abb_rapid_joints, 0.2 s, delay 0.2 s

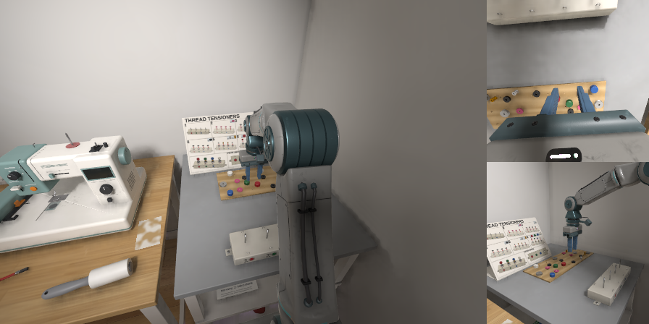R joints 6 23 0 93 0 64 -6, 570 -57 149, 0 0 -100, 1 100 0, 36. Torso joints 444. Base. Camera 9 128 633, 79 -20 -57, -25 -97 0
MoveAbsJ [6.4,22.8,-0.1,92.9,0.4,64.4,-6.1], vmax, fine, tool0;
g_MoveTo 35.7;
Set_torso [444.1];
Set_base [0.0,0.0,0.0];

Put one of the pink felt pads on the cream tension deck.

MoveAbsJ [2.9,34.3,0.6,83.5,0.3,61.9,-1.6], vmax, fine, tool0;
Set_base [0.2,0.0,0.0];
